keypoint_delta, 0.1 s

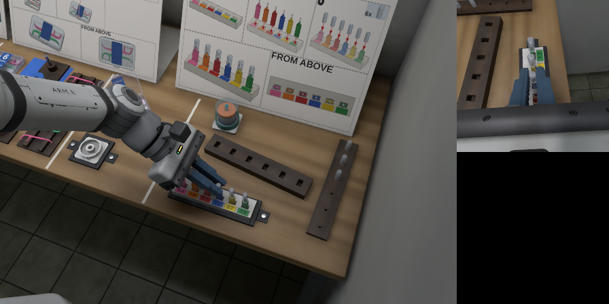R -44 672 357, 69 68 -26, -36 1 -93, 9. Base. Camera 741, -3 84 54, 100 3 0

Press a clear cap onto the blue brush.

R500503500497501492503500509 B500500500
